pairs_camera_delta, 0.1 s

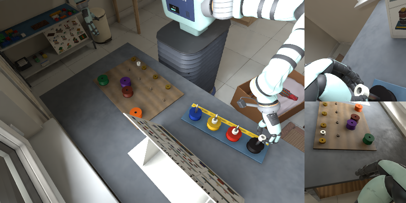R -320 -439 1111, 36 26 90, 5 95 -29, 81, tips 13 -10 103, 18 89 104, 3 90 105. L 401 128 688, 7 60 80, -39 -72 58, 14, tips 13 -26 104, 20 -53 105, 6 -52 104. Base. Camera 1500, -7 -60 -80

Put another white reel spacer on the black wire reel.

R: position x=+0 y=+0 z=+0 thumb thumb_x=+0 thumb_y=+0 thumb_z=+0 index index_x=+0 index_y=+0 index_z=+0 middle middle_x=+0 middle_y=+0 middle_z=+0 | L: position x=+0 y=+2 z=+3 grip=-14 thumb thumb_x=+2 thumb_y=-11 thumb_z=-3 index index_x=-1 index_y=+6 index_z=-2 middle middle_x=+0 middle_y=+4 middle_z=-2
